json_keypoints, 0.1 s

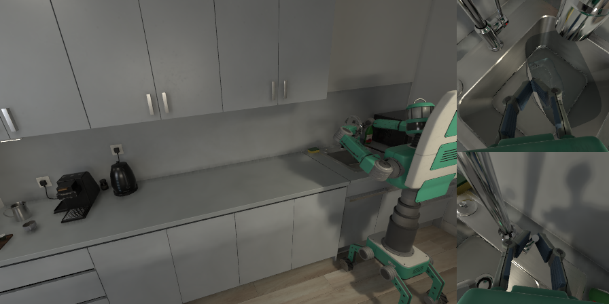R 817 -233 139, 66 33 -68, 43 -90 -2, 13. L 624 -121 123, 35 -49 -80, -66 -73 17, 4. Base. Camera -873 1449 876, 90 -23 -37, -28 -96 -7
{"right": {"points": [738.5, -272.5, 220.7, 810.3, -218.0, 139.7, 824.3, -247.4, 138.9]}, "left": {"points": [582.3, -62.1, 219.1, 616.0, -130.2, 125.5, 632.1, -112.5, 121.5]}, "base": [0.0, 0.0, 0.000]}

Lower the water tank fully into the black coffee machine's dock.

{"right": {"points": [741.4, -273.8, 219.7, 816.9, -225.4, 139.3, 825.4, -243.5, 139.0]}, "left": {"points": [583.1, -61.0, 220.2, 618.0, -128.4, 126.6, 631.2, -113.8, 123.1]}, "base": [0.1, -0.1, 0.000]}
